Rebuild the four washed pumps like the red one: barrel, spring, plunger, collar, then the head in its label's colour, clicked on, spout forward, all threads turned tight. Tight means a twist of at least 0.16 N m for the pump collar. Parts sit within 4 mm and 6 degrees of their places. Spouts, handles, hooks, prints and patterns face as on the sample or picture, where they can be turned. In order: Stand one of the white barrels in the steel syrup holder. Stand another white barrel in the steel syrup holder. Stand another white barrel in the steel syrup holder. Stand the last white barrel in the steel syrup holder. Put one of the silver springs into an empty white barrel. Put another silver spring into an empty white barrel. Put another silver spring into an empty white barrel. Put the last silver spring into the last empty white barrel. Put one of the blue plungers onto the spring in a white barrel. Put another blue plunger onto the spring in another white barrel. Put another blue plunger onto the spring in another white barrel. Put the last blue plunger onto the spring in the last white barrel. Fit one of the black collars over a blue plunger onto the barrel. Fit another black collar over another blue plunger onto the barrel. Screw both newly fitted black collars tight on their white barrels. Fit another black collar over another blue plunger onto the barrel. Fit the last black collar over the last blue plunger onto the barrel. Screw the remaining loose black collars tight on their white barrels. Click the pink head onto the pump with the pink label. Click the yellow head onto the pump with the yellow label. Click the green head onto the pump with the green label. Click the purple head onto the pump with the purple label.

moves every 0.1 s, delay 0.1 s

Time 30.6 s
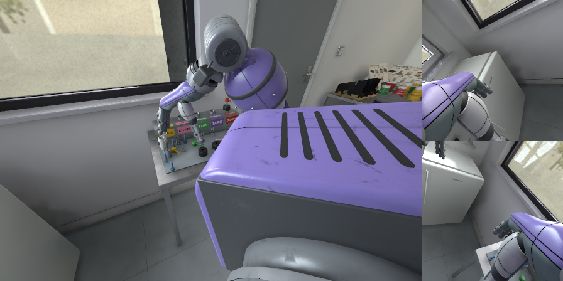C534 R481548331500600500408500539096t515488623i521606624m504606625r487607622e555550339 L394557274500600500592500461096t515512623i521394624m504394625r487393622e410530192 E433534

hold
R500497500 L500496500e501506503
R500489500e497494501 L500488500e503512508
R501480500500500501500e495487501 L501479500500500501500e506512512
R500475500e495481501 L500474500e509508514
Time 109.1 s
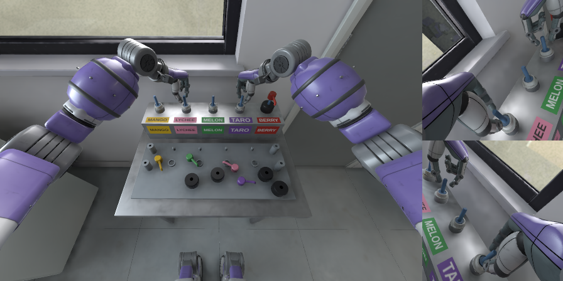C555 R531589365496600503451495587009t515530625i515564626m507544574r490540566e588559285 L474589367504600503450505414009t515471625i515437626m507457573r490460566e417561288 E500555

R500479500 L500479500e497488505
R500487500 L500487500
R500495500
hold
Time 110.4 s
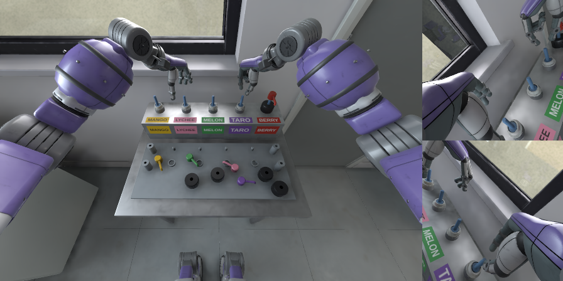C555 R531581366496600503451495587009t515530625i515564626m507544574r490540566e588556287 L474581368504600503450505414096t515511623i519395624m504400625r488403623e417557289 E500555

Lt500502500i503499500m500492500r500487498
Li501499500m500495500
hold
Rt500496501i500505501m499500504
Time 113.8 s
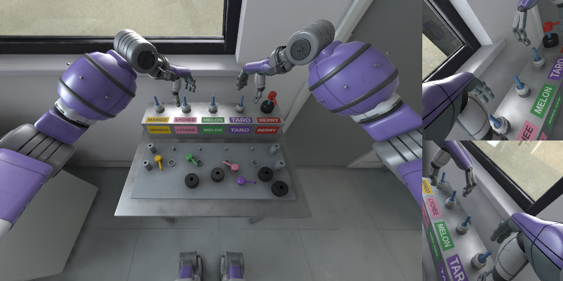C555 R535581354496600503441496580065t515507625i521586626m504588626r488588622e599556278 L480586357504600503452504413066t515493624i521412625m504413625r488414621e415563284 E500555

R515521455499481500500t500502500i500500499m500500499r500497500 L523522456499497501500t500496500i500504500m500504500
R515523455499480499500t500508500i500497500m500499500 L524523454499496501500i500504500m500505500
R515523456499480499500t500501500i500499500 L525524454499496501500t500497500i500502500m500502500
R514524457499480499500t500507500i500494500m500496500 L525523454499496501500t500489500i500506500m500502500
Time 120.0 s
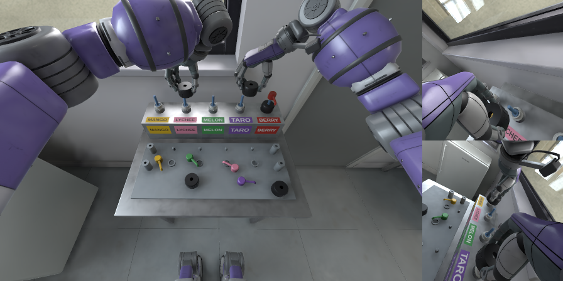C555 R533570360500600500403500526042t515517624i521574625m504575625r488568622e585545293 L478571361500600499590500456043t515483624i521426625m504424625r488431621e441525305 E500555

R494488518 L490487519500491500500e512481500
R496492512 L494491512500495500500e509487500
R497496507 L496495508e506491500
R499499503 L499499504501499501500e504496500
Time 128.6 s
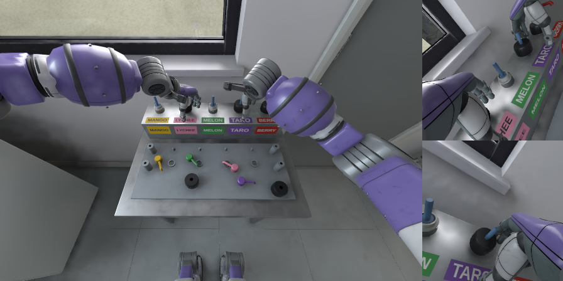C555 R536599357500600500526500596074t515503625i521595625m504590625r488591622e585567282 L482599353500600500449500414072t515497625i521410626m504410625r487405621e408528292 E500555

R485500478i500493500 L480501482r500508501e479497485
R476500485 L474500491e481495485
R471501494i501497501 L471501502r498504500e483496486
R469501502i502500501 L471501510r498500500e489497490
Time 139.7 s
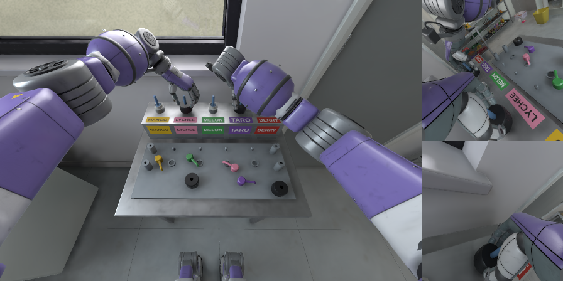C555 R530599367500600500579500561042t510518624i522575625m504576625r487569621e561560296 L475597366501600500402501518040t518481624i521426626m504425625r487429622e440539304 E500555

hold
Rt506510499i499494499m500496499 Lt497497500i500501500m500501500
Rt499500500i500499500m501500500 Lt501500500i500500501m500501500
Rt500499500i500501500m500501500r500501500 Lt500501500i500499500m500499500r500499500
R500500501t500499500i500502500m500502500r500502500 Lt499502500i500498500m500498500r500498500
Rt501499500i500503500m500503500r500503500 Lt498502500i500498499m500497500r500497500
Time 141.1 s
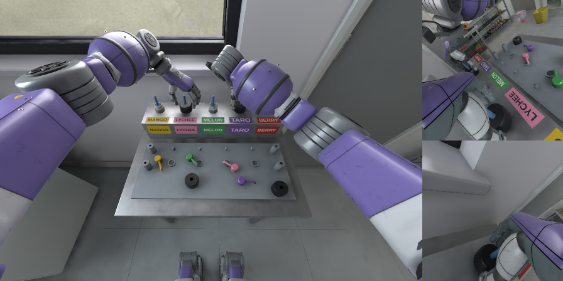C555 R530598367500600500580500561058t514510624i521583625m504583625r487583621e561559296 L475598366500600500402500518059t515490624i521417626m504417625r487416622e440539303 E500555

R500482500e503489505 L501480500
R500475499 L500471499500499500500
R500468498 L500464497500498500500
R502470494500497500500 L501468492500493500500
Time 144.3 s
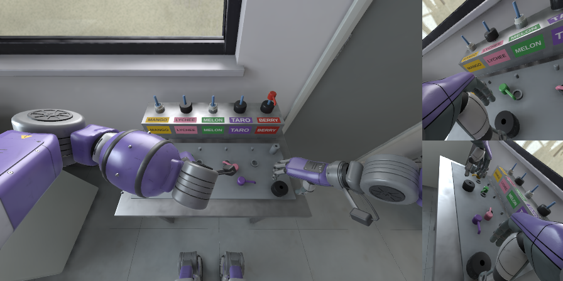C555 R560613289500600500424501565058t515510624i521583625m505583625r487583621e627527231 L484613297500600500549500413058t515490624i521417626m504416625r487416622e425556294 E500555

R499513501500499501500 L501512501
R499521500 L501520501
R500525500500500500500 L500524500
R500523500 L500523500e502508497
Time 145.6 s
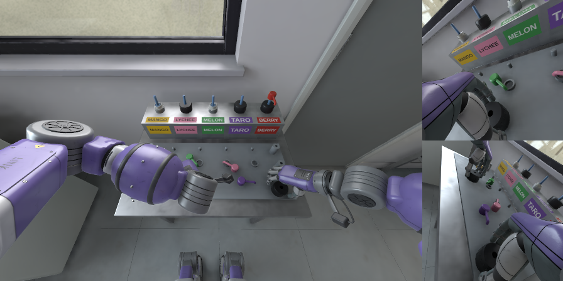C555 R560626289500600500424500565054t515512624i521581625m504582626r487582621e626536234 L484626298500600500549500413055t515488624i521418626m504418625r487418622e425562291 E500555

Ri500495500m500495500 Lt500495500m500505500
Rt500505500i500495500m500495500r500495500 Lt500496500i500505500m500505500r500505500
Ri500495500m500494500r500495500 Lt500496500i500505500m500505500r500505500
Rt500499500i500495500m500498500r500495500 Lt500496500i500506500m500505500r500506500
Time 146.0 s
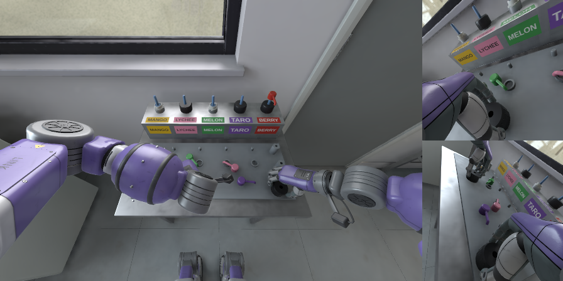C555 R560626289500600500424500565045t515515624i521576626m504576626r487575621e626536234 L484626298500600500549500413045t515484625i521424626m504424625r487424622e425561291 E500555

Rt501503500i500498500r500495500 Lt500501500i500506500m500499500r500506500
Rt501511499i500496499m500498499 Lt500496499i500502499m500501499
Rt501518498i500494499m500496499 Lt500488498i500505499m500503499
Rt501518497i500492498 Lt501481497i499508498m500505499
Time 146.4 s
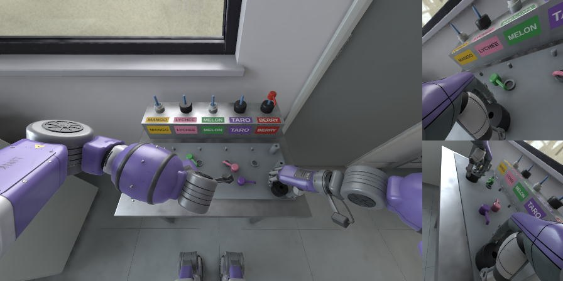C555 R560626289500600500424500565044t515517624i521576625m504576626r487571621e626536234 L484626298500600500549500413044t515484624i521425625m504424625r487429622e425561291 E500555

R500499500t501518497i500489498m500493498r500498500 Li499509498
R500496500i499488498 L500497501t501483497i499511498m500507499r500501500
R499492501 L499492502
R495486507500499500500 L497487506500499500500
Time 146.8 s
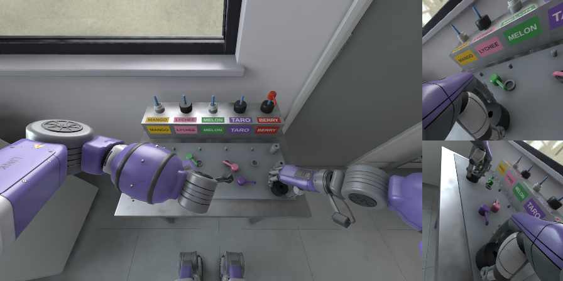C555 R560624289500600500424500565043t515518624i521575625m503576625r487569621e626535234 L484624298500600500549500413042t515482624i521425625m504424625r487430622e425561291 E500555

R490481513500498500500 L494482510500497500500
R484476522500496500500 L491478518500495500500e491483504
R479473528500495500500 L488475524500494500500e488479504
R475470534500494500500 L485471530500492500500e487471507
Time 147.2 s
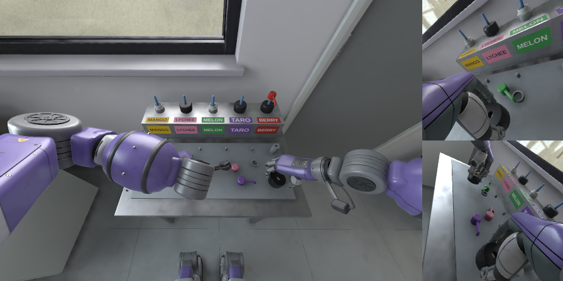C555 R554615298500600500421500561043t515518624i521575625m503576625r487569621e625539238 L481616305500600500554500416042t515482624i521426625m504424625r487430622e421555293 E500555

R472470536500493500500 L482470532500491500500e489460510
R472470537500492500500e486519537 L482470534500490500500e490457509
R471469539501492500500 L481468536500489500500e490463504
R471471538501492500500 L481470535500489501500e491467502
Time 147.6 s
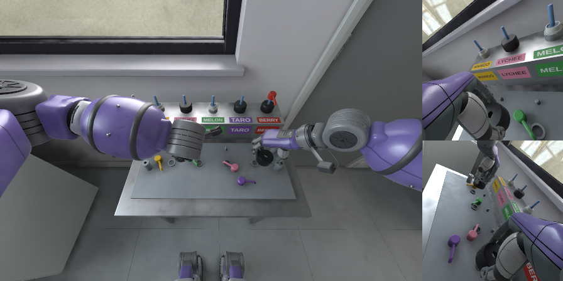C555 R541601315500600500414500551043t515518624i521575625m503576625r487569621e619547253 L472602320500600500567500426042t515482624i521426625m504424625r487430622e417539296 E500555

R470471539500491501500 L480470536500488501500e495469502
R471471539500491500500 L480470537500488500500e495475500
R471471539501491500500 L480470537500488500500e496481499
R471472538501492500500 L481472536500488500500e500478501
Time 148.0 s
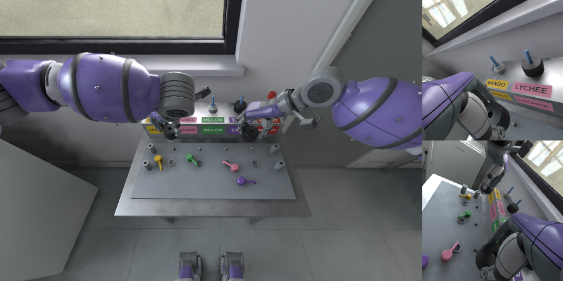C555 R530591329500600500409500541043t515518624i521575625m503576625r487569621e608550272 L465591333500600499578500437042t515482624i521426625m504424625r487430622e414529296 E500555

R470472539500492500500 L481471537501488500500e503475502
R470473540500492500500 L481471538501488500500e504479502
R470472540501492500500 L480471538501489500500e507484503
R470473540501492500500t500518496i500489498m501493499 L480473537500490500500e508487503
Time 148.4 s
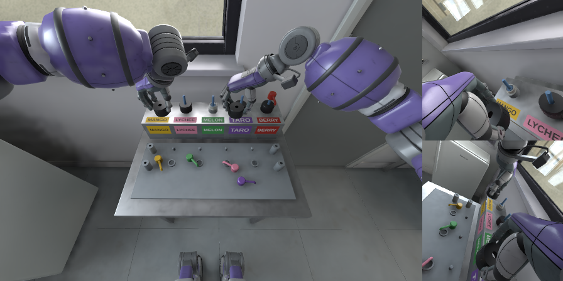C555 R518579345500600500404500529043t515518624i521575625m503576625r487569621e591547289 L457579349500600500587500451042t515482624i521426625m504424625r487430622e416520297 E500555

R471474539501493500500 L481474535500491501500
R473477536501494500500 L483477532501492501500
R477481531500496500500 L486482527501494500500
R482485525501497500500 L489485521501495500500
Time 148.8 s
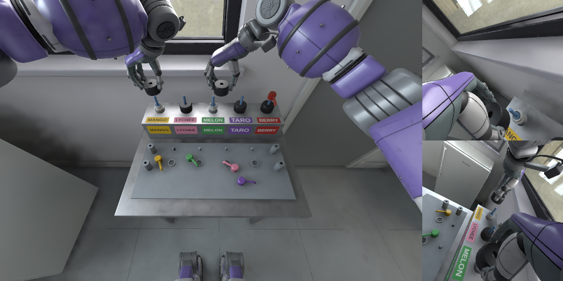C555 R507570360500600499402500521043t514518624i521575625m504576626r487569621e572539300 L450570362500600500592500461042t515482624i521426625m504424625r487430622e421516299 E500555

R486489519501498500500 L491489516
R492494512 L494494511500498500500
R495496507 L496497507
L499499503
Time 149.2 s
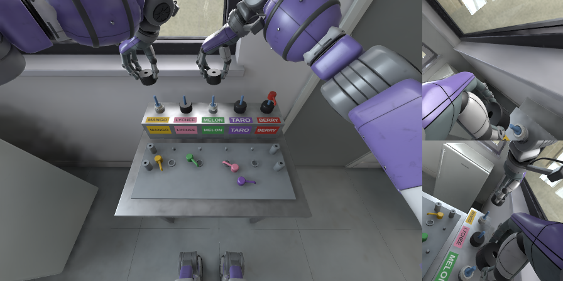C555 R503566366500600500402500519043t514518624i521575625m504576626r487569621e564535303 L447567367500600499594499465042t515482624i521426625m504424625r487430622e424516300 E500555

R500500501500499500500 L500499501501500501500
hold
R500500500500500500500
hold
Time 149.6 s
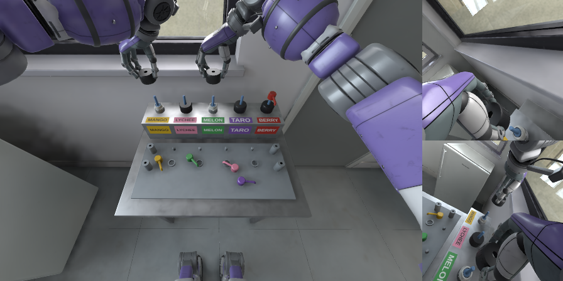C555 R503566366500600500402500518043t514518624i521575625m504576626r487569621e563535303 L447566368500600500594500465042t515482624i521426625m504424625r487430622e424516300 E500555

Rt502517497
R500501500 L500501500
R500506500 L499506499499500499500
R500513499 L499513499
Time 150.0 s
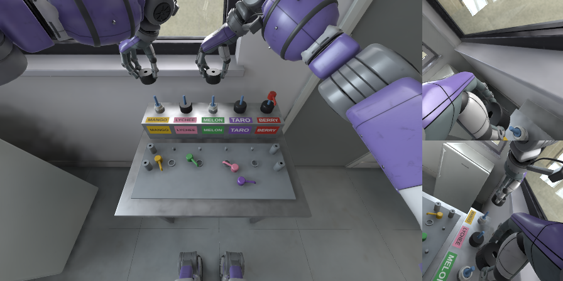C555 R503568366500600500402500518043t514518624i521575625m504576626r487569621e563535303 L447568368500600499594500465042t515482624i521426625m504424625r487430622e424516300 E500555

R500522499 L499522499
R500529499 L500529500e501512502
R501535500 L500536500e503513503
R501539500 L501539500t500483497m500507498
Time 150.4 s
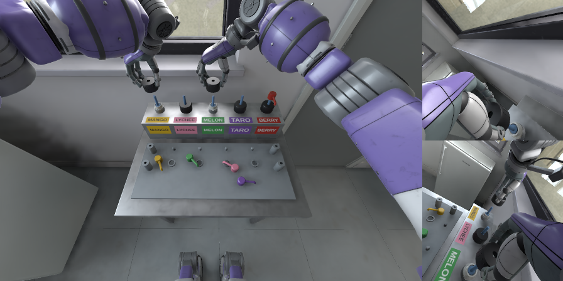C555 R503578366500600500402500518043t514518624i521575625m504576626r487569621e564541302 L447578367500600499594499465042t515482624i521426625m504424625r487430622e424521300 E500555

R500534500 L500534500
R499527499 L500526500500500500500
R500517500 L500517500
R500512500 L501512499
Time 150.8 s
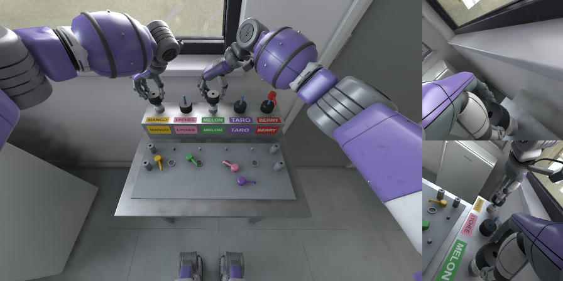C555 R503590365500600500402500518043t514518624i521575625m504576626r487569621e563547301 L447590367500600499594499465042t515482624i521426625m504425625r487430622e425527301 E500555

R500505500 L500506500
hold
hold
hold
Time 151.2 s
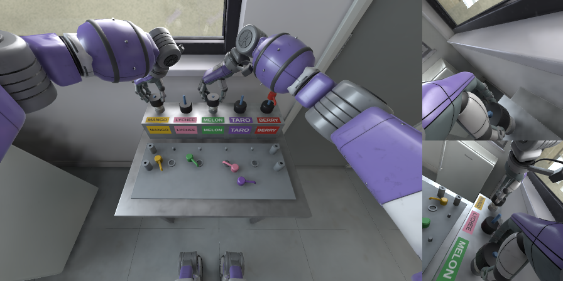C555 R503591365500600500402500518043t514518624i521575625m504576626r487569621e563548301 L447591368500600499594499465042t515482624i521426625m504425625r487430622e425527301 E500555

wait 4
R500505500 L500505500
R501510500 L500511500
R500514500t503518497 L500514500
R500513501e498501500 L500513500
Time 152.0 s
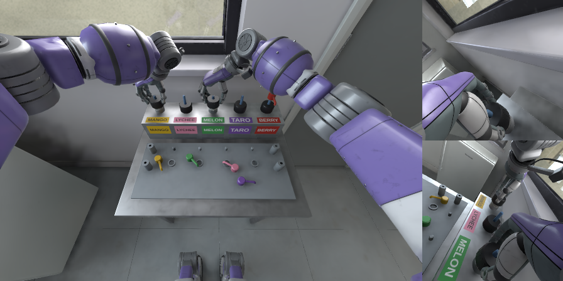C555 R503595365500600500402500518043t515518624i521575625m504576626r487569621e562549300 L447595368500600499594500465042t515482624i521426625m504425625r487430622e425529301 E500555

R500511500e499500501 L500511500
R500507501500501499500e499501500 L500508500500501500500
R500504501500507500500e505505498 L501505500500507500500
R500501501500514500500t500517497e513505496 L501502500500515500500
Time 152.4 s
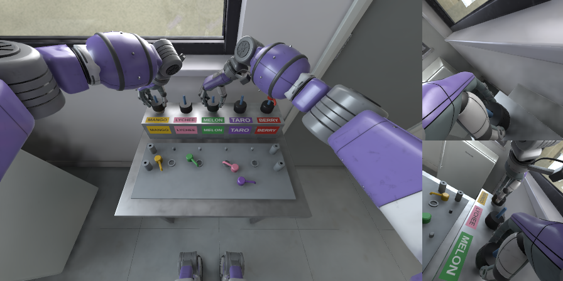C555 R503598366500600500402500521042t517518624i521575625m504576626r487569621e563550300 L447598368500600499592500462042t515482624i521426625m504425625r487430622e425531301 E500555

R501501501500523500500 L501501500500524500500
R501501500500529500500 L502502499500531500500e474493489
R501501500500536500500 L502502498500539500500
R501502499500542500500 L501502497500544500500t499483497m501507498
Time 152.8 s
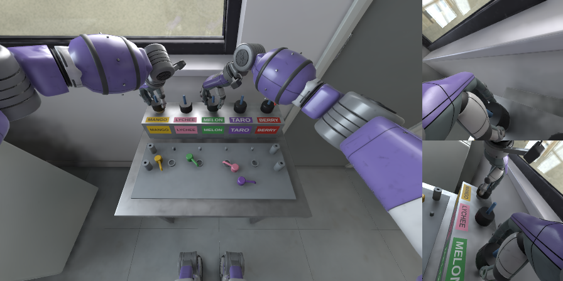C555 R502598366500600500418500557042t516519624i522575625m504576626r487569621e571552297 L448598368499600500569500428042t515482624i521426625m503425625r487430622e415528296 E500555

R500502500500545500500 L500501497500547500500e465495478
R499502500500545500500 L500502497500548500500
R499501501499546499500 L500502498499548499500
R500501502499546499500 L499502498499548499500e480496484
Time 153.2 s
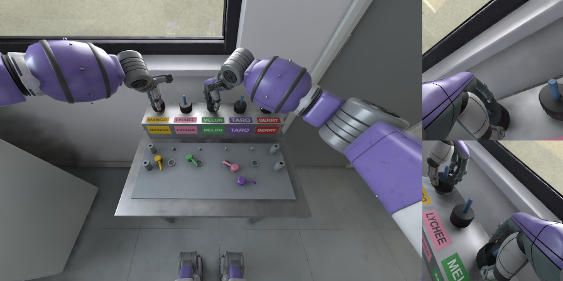C555 R502598366500600499467500595042t515519624i522575625m504577626r487569621e570554297 L448598367499600499510500401042t515482624i521425625m504424625r487430622e403527288 E500555

R501501502500542499500 L500502498500544499500
R502501501500537500500 L500502498501539500500
R502501500500528500500 L500501499501529500500
R501501500500519499500t500516497m500491498 L500501499500520500500
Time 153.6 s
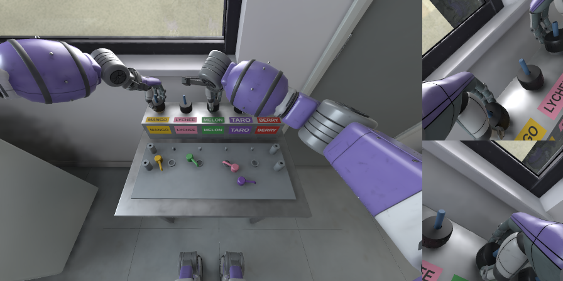C555 R502598366499600500518500598042t516519624i522575625m504577626r487569621e560556298 L448598367499600500458500409042t514482624i521426625m504424625r487430622e399526285 E500555

R501501500500509499500 L500501500500510499500
L500501500500504499500
hold
R501501499499500500500
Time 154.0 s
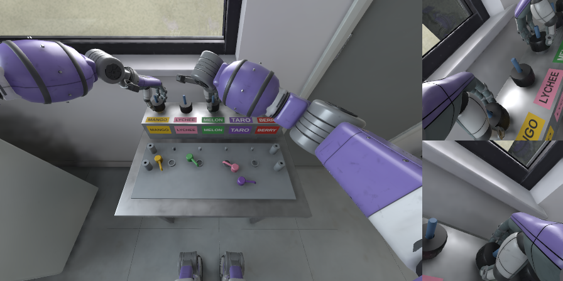C555 R502598367500600500526500596042t516519624i522575625m504576626r487569621e558556298 L448598367500600500449500414042t514482624i521426625m504425625r487430622e399528285 E500555

hold
Rt499512498i499492499m501494499 Lt500487498i500507499m500505499
Rt500504500i500497500m500498500 Lt500496500i500502500m500502500
Rt500499500i500501500m500501500 Lt500501500i500499500m500499500r500499500
Rt500499500i500501500r500502500 Lt500501500i500499500m500499500r500498500
Rt500498500i500502500m500502500r500503500 Lt500501500i500498500m500498500r500497500
Rt500498500i500502500m500502500r500503500 Lt500502500i500498500m500497500r500497500
Rt499494500i500505500m500505500r500507500 Lt500505500i500494500m500494500r500493500
